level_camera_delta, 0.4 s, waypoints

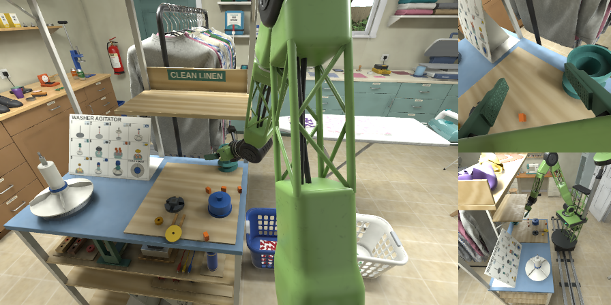R -56 492 755, -61 50 61, 71 1 71, 96. Base. Head -17 33. Camera 667, 0 55 84, 100 0 0

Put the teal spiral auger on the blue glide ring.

R559489562506491505506 B500500500
